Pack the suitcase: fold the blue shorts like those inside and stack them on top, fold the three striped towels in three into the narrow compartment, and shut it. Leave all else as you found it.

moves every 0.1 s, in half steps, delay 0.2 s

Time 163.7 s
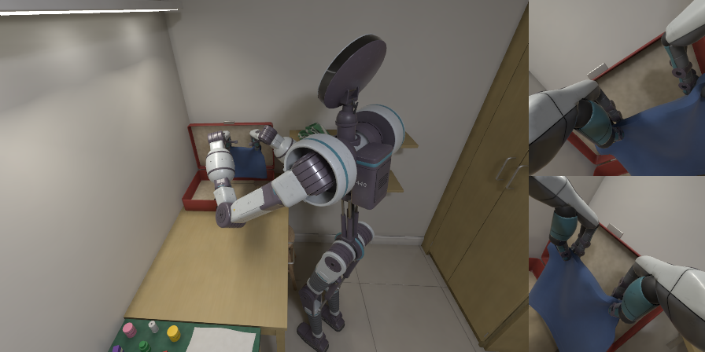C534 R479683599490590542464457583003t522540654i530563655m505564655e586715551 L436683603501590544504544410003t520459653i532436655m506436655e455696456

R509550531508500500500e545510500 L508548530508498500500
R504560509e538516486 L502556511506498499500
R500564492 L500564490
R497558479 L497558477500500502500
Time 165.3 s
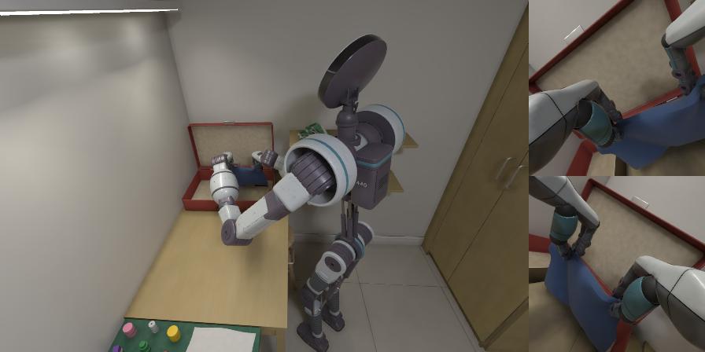C534 R479714585489592538464460585003t522540654i530563655m505564655e599725536 L435714589500591541504541409003t520459653i532436655m506436655e461707438

hold
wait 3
R500506492498500500500 L500504492498500502500
R500512484496500501500 L498510481496500501500
R498518473494500501500 L498518471494500501500
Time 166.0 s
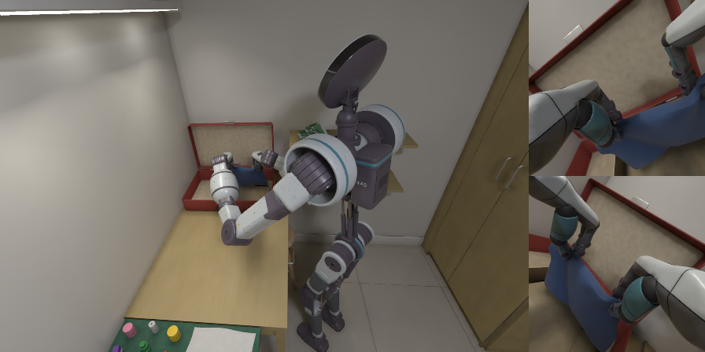C534 R479714585489592538464461585003t522540654i530563655m505564655e599725536 L435714589500592540504540409003t520459653i532436655m506436655e460707437

R498522465494500501500 L497520467494500501500
R499526461492500500500 L498524463494500501500
R497530460492500500500e504510480 L497530458491500502500
R497532458489500502500e508502500 L497534458489500502500
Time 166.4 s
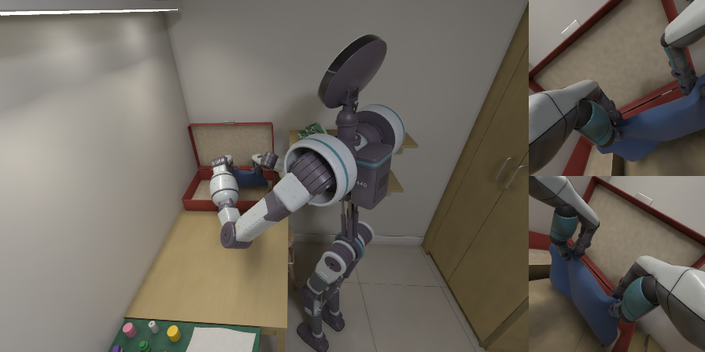C534 R479718580489593534464464586003t522540654i530563655m505564655e599727532 L435718583499593537504537407003t520460653i532437655m506436655e460708433

R499534461489500502500e511498513 L498532463488500499500
R498532463487500501500e508500502 L498532463487500501500
R498536463485500501500 L498534463487502501500
R498534463487500501500 L496532462487500501500
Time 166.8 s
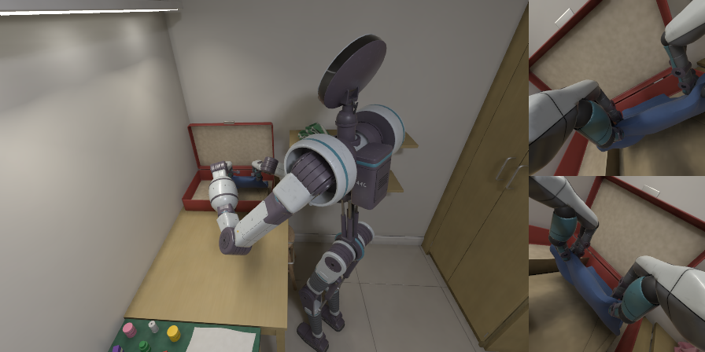C534 R478725571488595528465470589003t522540654i530563655m505564655e601728531 L434725574498595530504530405003t520460653i532437655m506436655e459709426

R497536460487500501500 L498534463485500501500
R498538463485500501500e507502495 L500538465485500501500
R499538469485500501500e513494517 L497540467485500501500
R498540473485500501500e511498507 L499542469484500500500
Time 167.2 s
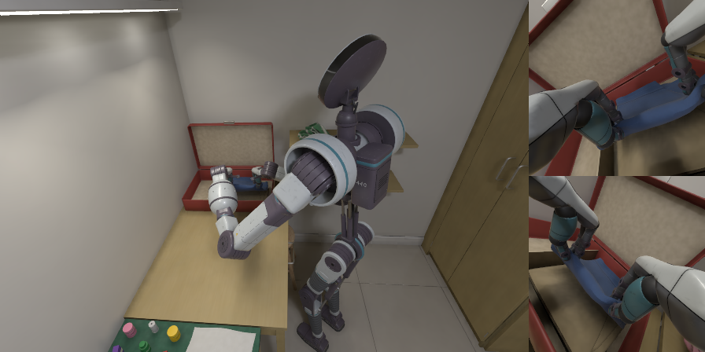C534 R478734561487598517465480591003t522540654i530563655m505564655e602730526 L434734564497598519503519402003t520460653i532437655m506436655e459708420

R498542471484500500500e509506486 L498542471484500500500
R498538473485500501500e509510479 L499538475485500501500
R499532479487500501500 L499530479487500501500
R502528484489500502500 L499524485489500502500
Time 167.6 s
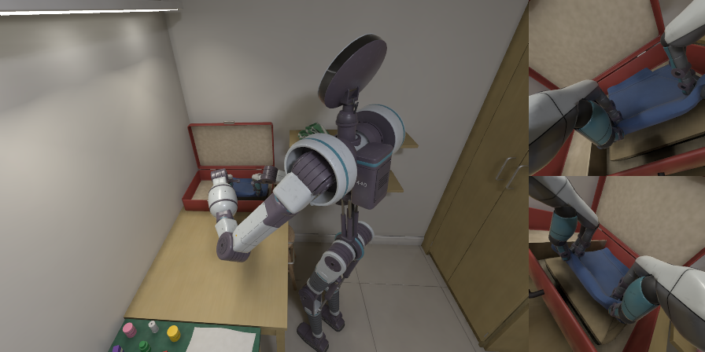C534 R477743554487599506465490593003t522540654i530563655m505564655e604730525 L433743557497600508503508400003t520460653i532437655m506436655e458708418

R500518492493500503500 L498516491494500501500
R499508496 L499510496
R500502498
L500500498
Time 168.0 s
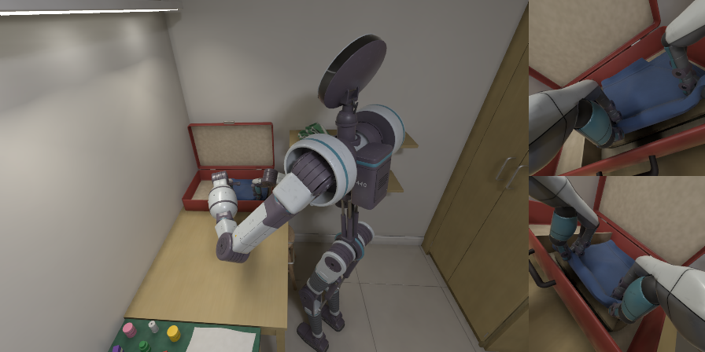C534 R477748551485599500466495594003t522540654i530563655m505564654e605731522 L433748554496600502503502400003t520460653i532437655m506436655e458708417

hold
hold
hold
hold
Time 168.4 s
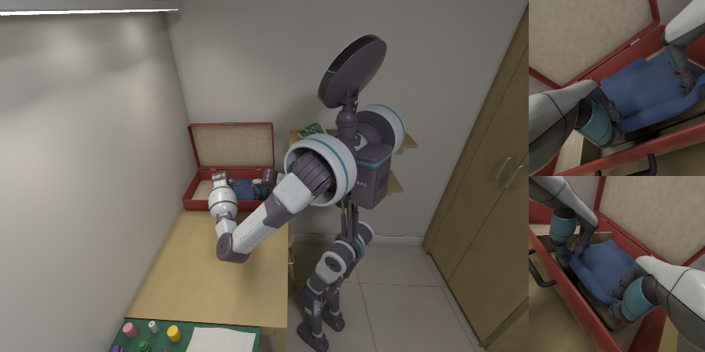C534 R477748551485599500465495594003t522540654i530563655m505564654e605731522 L433748554496600502503502400003t520460653i532437655m506436655e458708417

R500500498
hold
hold
R500500500
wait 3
R498506502498498500500 L496504501496500501500
R496510501496498499500 L494508501
R493510503494500501500e499496512 L495510503496500501500
R495508503e501494523 L495510503494500501500
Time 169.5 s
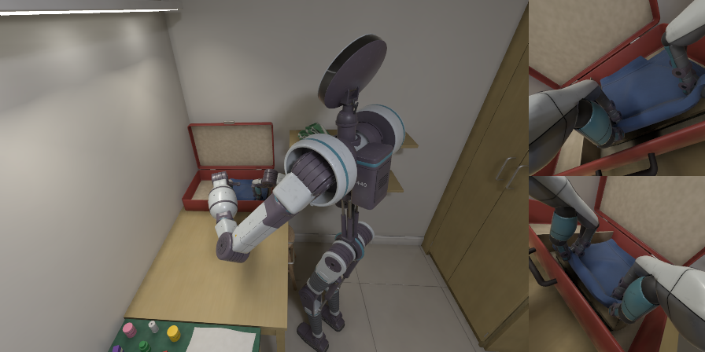C534 R477749551486599499465496593003t522539654i530563655m505564654e605731522 L433749554496600501503501400003t520460653i532437655m506436655e458708418

Re500496516
R498506502498500500500
hold
hold
